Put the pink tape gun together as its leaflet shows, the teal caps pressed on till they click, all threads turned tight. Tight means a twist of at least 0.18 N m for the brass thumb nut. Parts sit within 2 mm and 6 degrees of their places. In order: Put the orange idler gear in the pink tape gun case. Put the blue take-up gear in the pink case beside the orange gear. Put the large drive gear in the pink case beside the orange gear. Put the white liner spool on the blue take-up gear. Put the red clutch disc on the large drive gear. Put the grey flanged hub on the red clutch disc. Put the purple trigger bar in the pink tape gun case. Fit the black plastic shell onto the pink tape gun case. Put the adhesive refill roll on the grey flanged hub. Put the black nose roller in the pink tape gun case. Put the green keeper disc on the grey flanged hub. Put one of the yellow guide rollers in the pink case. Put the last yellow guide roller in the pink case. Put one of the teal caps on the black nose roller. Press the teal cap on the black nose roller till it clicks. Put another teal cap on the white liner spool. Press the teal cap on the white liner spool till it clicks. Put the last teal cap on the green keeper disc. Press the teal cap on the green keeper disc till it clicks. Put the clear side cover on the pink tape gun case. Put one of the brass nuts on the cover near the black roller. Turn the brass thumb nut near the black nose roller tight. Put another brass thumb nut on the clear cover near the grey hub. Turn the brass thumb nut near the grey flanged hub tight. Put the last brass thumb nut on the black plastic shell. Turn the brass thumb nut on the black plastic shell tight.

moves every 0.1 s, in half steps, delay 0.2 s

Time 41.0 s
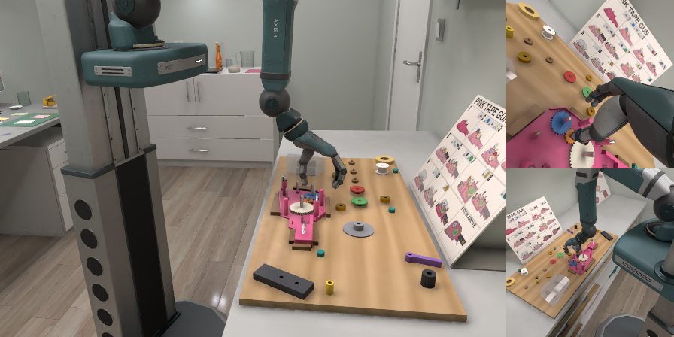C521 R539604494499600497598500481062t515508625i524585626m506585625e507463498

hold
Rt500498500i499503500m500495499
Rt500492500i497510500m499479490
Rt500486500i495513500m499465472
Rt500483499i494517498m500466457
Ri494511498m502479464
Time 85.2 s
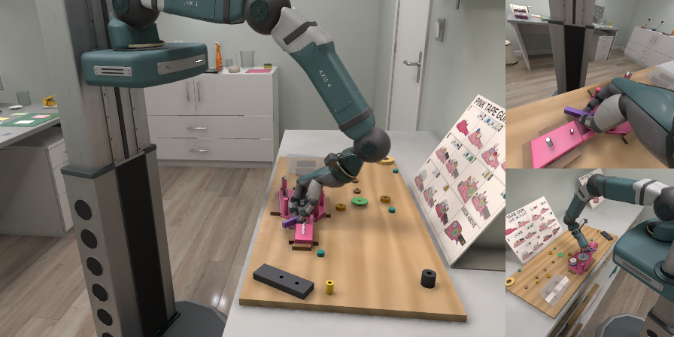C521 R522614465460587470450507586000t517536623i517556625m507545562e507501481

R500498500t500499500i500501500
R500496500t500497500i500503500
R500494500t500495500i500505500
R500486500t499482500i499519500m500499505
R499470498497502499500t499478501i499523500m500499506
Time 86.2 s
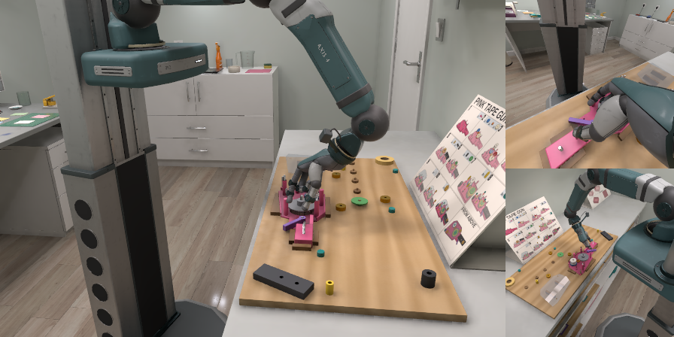C521 R522601463459584465461518590035t516513624i516581626m507544571e507487480

R494484469464552490500
R494492469466554489500
R492496469468556489500
R492498469470556488500
R493502468472558489500
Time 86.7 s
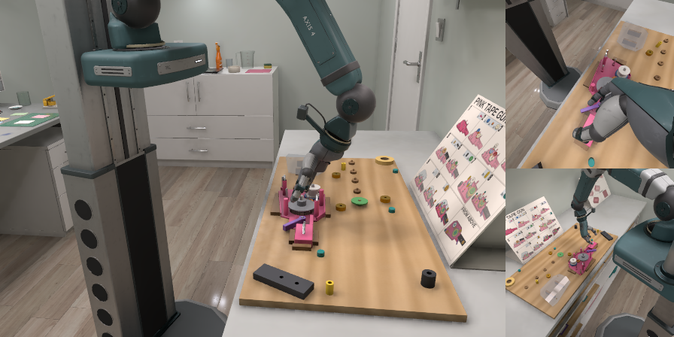C521 R519596455448576461508549587036t515512624i515582626m507544574e502473476

R493504468474558488500
R493504466473560486500
R491506467475562485500
R491506467477562484500
R490506465479562483500
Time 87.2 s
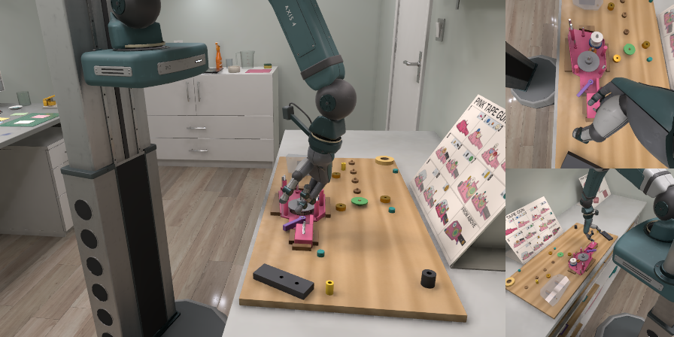C521 R517596447438574474554564554036t515512624i515582626m507544574e496467471

R490506465480562481500
R490506465482562480500
R488506466483562479500
R488508466485562478500
R488506466487564477500
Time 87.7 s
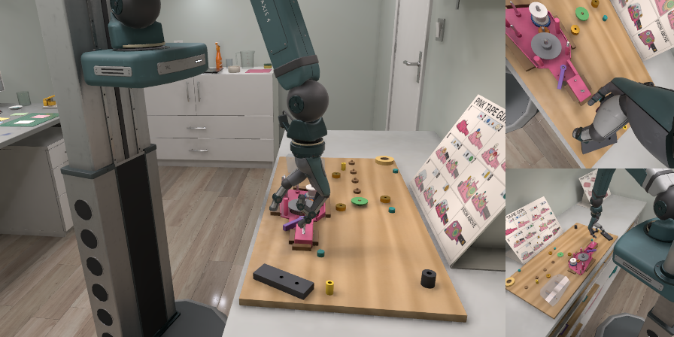C521 R515598438442581495581558502036t515512624i515582626m507544574e490462465

R486506467488564475500
R485506467487562473500
R482508467489560472500
R482508467491560471500
R483508468492560469500
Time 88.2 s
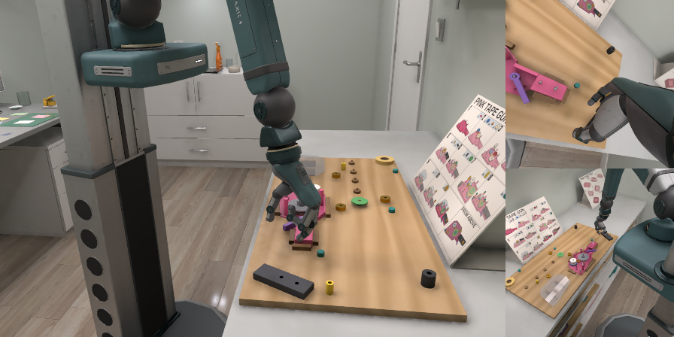C521 R512601430465593513578536449036t515512624i515582626m507544574e484460460

R483508468493558468500
R481508469493556466500
R481508469494556463500
R481510469495554462500
R480512472496552460500
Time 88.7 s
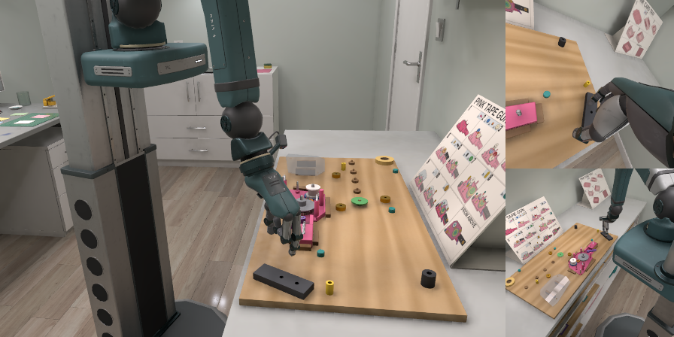C521 R509603422503599516547513413036t515512624i515582626m507544574e478462454

R480512472495550458500
R481514474496546460500
R485520478497536466500
R490524485499526474500
R494516492498514486500
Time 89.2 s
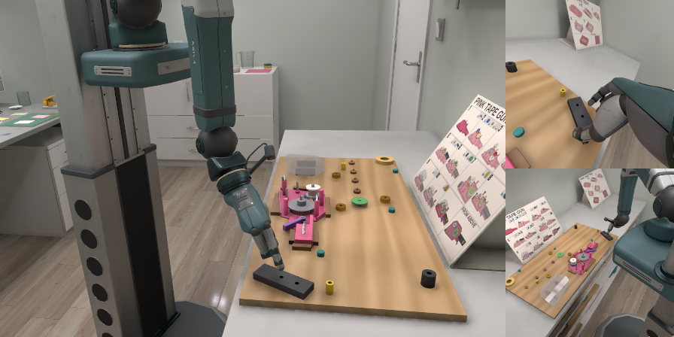C521 R506606414543590503506501400036t515512624i515582626m507544574e475470448

hold
R497500499
hold
R500502500
R500512500
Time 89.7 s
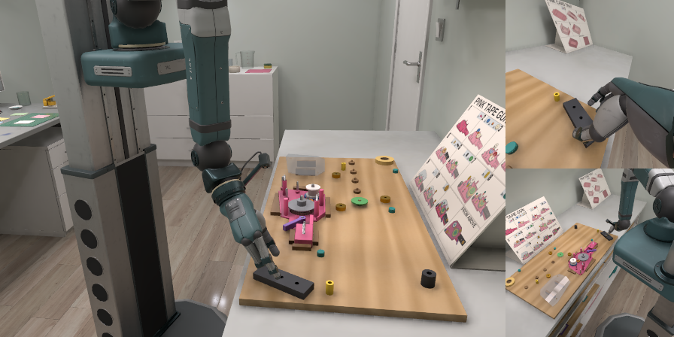C521 R506608412551586498497500400036t515512624i515582626m507544574e474477446

R498524501
R498528501
R498524501
R498520501
R500516500
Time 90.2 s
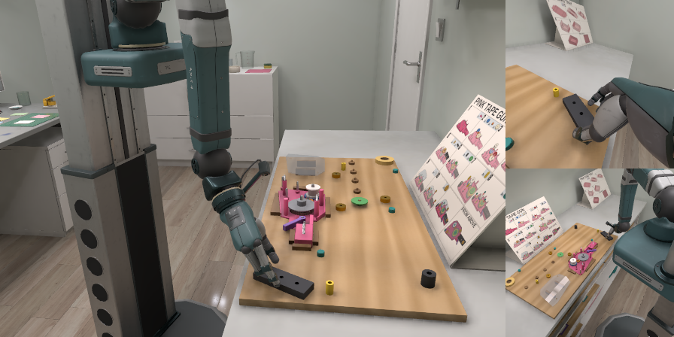C521 R505613412551586498497500400036t515512624i515582626m507544574e475481445

R500510500
hold
hold
Rt500505500i500496500
hold
Ri500495500
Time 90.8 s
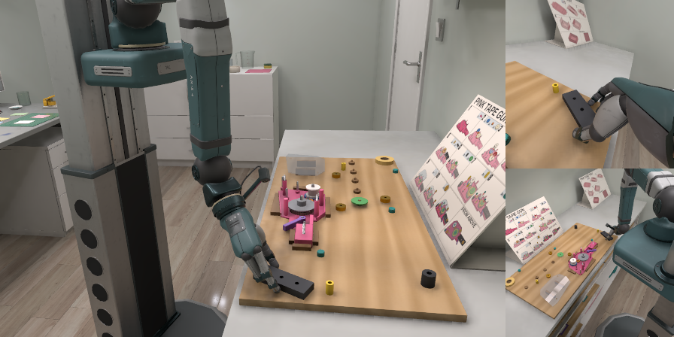C521 R505616412551586498497500400036t515512624i515582626m507544574e475484445

Rt500504500i500495500
Rt500504500i500494500
Ri500496499
Rt500508499i501492499m500500497
Rt500512498i501489498
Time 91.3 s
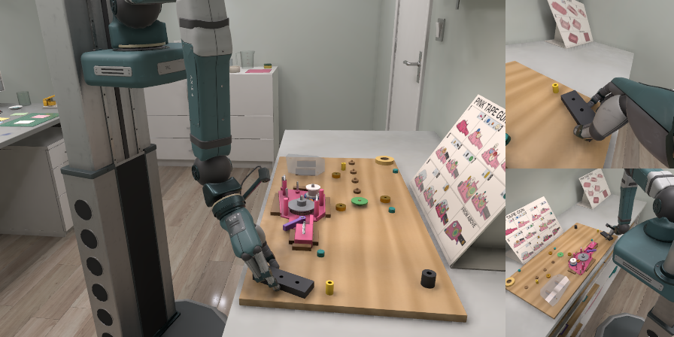C521 R505616412551586498497500400028t516516625i515575626m507544574e475484445

Rm500500497
Rt500513498i501488498m500500497
Ri501488498m500500497
Rt501513498m500500497
Ri501487497m500500497
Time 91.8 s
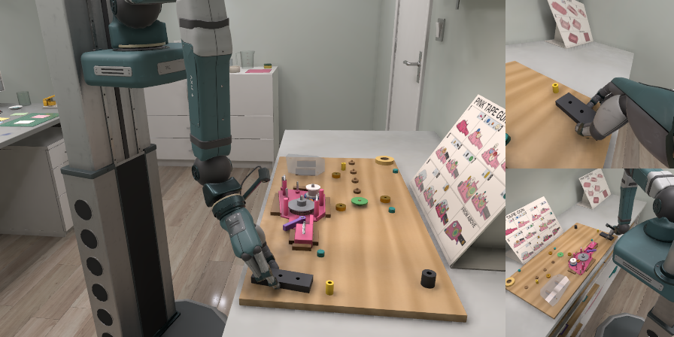C521 R505616412551586498497500400022t515521624i516572625m507544570e475484445

R500500500501498502500m500500497
R502500499494490510500
R504500498487478519500m500500497
R504498500481466529500
R505498502475458536500
R505500502473454537500t497513497m500501498
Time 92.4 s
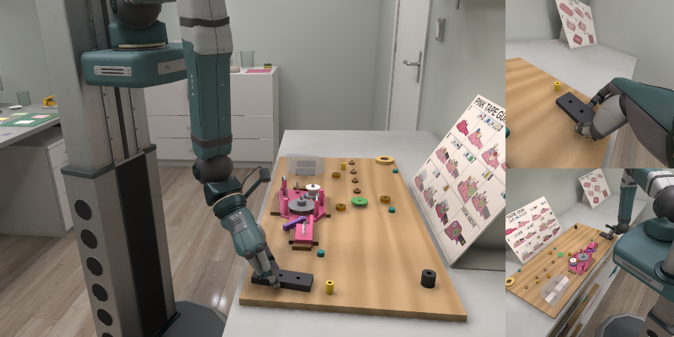C521 R505616412545589498505496400022t517521624i515571625m507544565e475483445

R506502504472452538500
R504504505472452538500
R504506505472452540500t493512498
R504506505472452540500
R503508505470452539500
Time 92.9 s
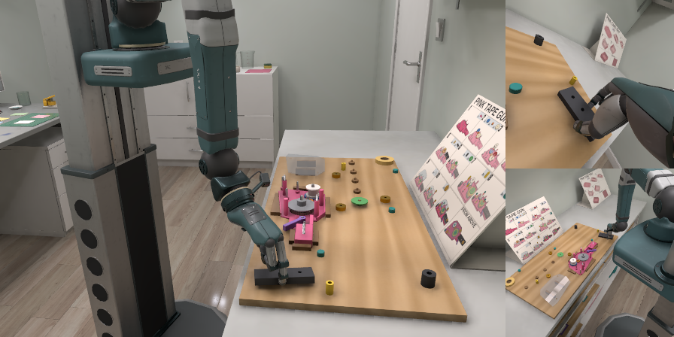C521 R506615413516598488547482414021t521522624i515572625m507545562e477481447

R503510505470452539500t492510498
R503512505470452539500
R503512505469452537500
R501510506468454535500
R501506506474462530500t500509498i503485497
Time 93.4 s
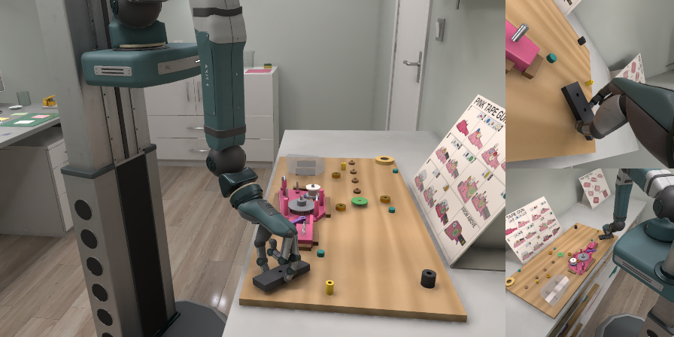C521 R506615413493593464584487447020t516524624i514573625m507545562e480481449

R503502505480472523500t501508499i502488498
R501500502488484512500
R501502502t502510498i501490498
hold
hold
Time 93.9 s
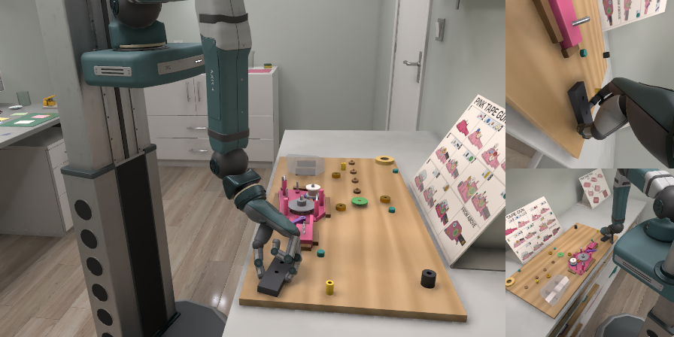C521 R506616413486581443597500476021t512521624i516570625m507545562e482483450

R499500498508506498500t503513498i501489498
R501498497516512497500
R500498496518514496500
R498498496515514495500
R498500496
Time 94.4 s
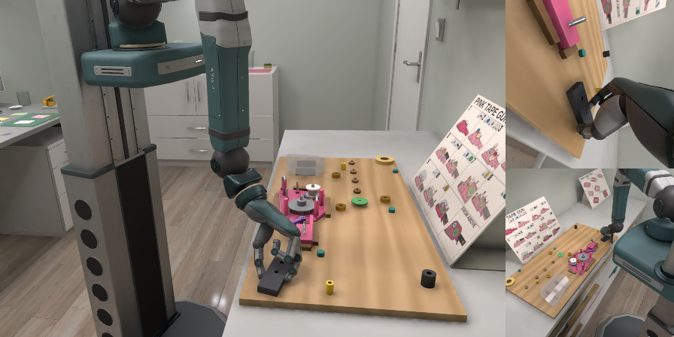C521 R506616413485584448596500472021t513521624i516570625m507545562e482481450

hold
hold
Rt502509498i500491498
Rt501503500i500497500
Rt500499500i500501500
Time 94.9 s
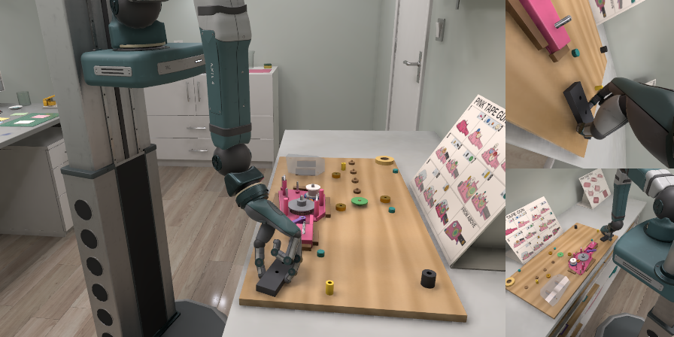C521 R506616413484588454594500467021t513522624i516570625m507545562e481480450

Rt500497500i501503500
Rt500496500i501504500
hold
Rt500498500i500503500
Ri500503500
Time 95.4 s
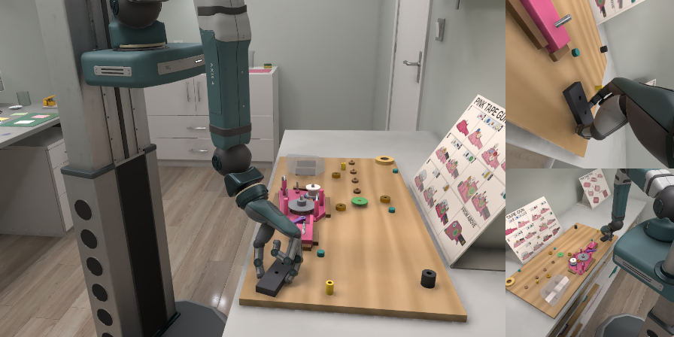C521 R506616413484588454594500467025t514519624i516572625m507545562e481480450

R500500500502502499500
R501500502505504497500
R503500505509508496500
R503498507513512494500
R503498507514514493500
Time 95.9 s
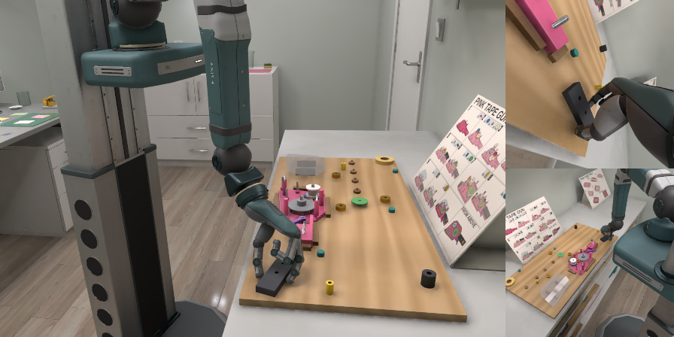C521 R506616413484589457593500464028t514517624i516576625m507545562e481480450

R505500506514512496500m500499502
R504500505510508498500t501500500m500499506
Rt501501500i499500500
R501500502502502499500m500499506
Rm500500503
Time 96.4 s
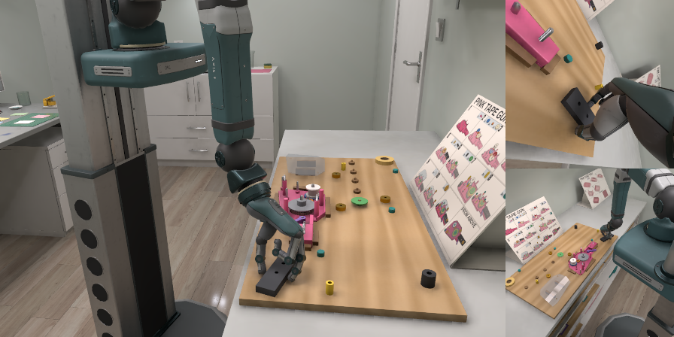C521 R507616415484593468590500455028t514517624i516576625m507544566e481478450

Rm500500502
Rt501505500i500495500m499500505
hold
Rt501505500i500495500
Rt500504500i500495500
Rt500503499
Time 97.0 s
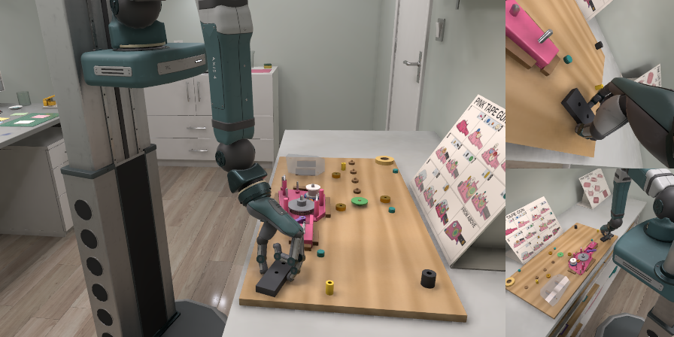C521 R507616415484594469589500455022t515521624i515573625m506543573e482478451

Rt501512497i502487497m500500498
Rt502520495i503479494m501500497
Rt502523494i503477493
R500496500t502524494i503477493m500500497
R498480501502502499500m500500497
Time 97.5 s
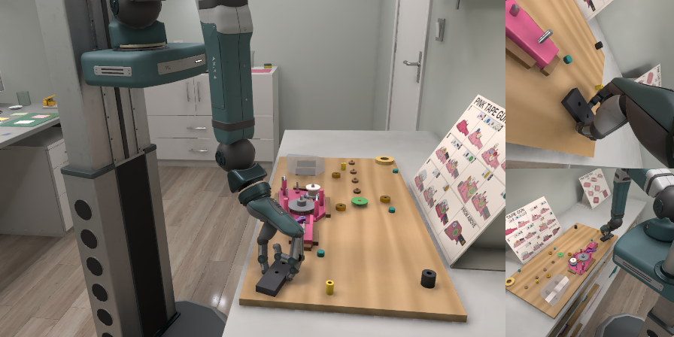C521 R507616415484594469589500455019t515523624i516570625m506543573e482478451

R498460501507508497500m500500497
R497452504520522495500m500500497
R497456508531536492500
R496470511538544491500m500500497
R497486512538548491500
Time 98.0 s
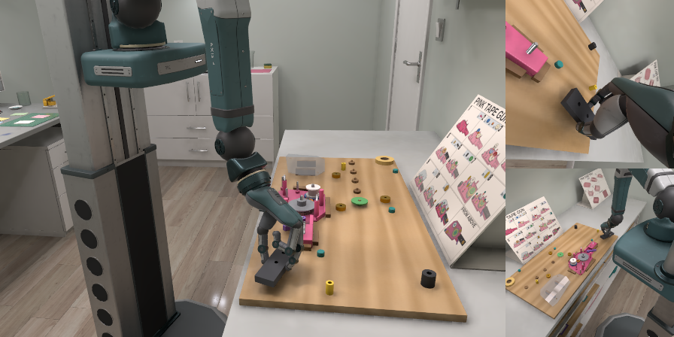C521 R507609416484596476586502449018t515523624i516570625m507543568e480470452

R498496514539548493500m500500497
R499500516535548494500
R498500519534550497500
R499502521532550498500t503523493m500501499
R500502522531550501500
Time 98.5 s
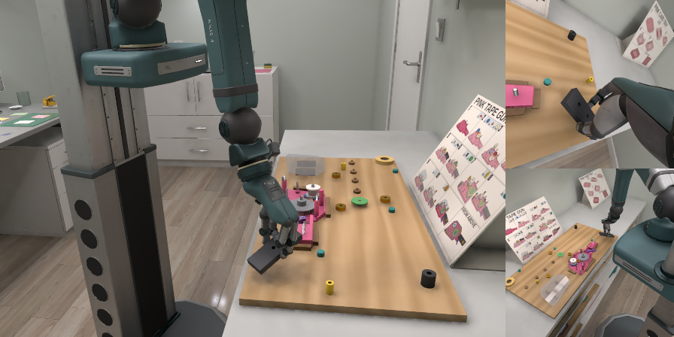C521 R506606421490598516558519421018t515523624i516570625m506543564e478464453

R500502524530550503500
R503500525529550504500
R503500525528550507500
R504498527526550508500
R504496527523550511500
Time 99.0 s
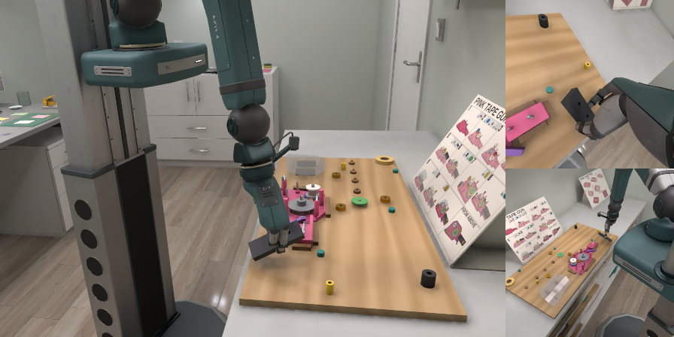C521 R507606429503589545518544412019t516524624i516570625m506544563e479463453

R506494526522550514500
R510494526520550515500
R510494526519548517500
R510492526516546519500
R514490524515546522500
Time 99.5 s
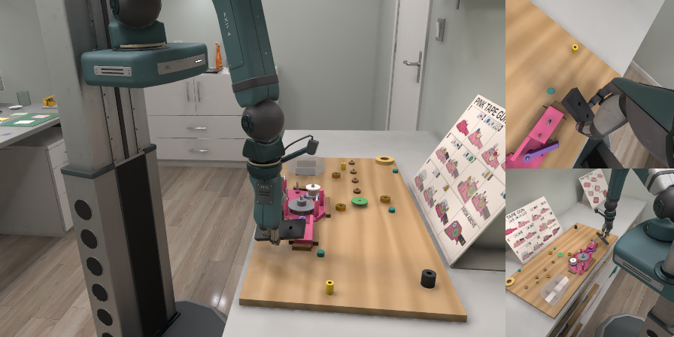C521 R509604436519579558473561425019t516524624i516570625m506544563e481464455

R516490524513546523500
R516492524510544526500
R516492525508544527500
R517492523507542530500
R519492522504540531500
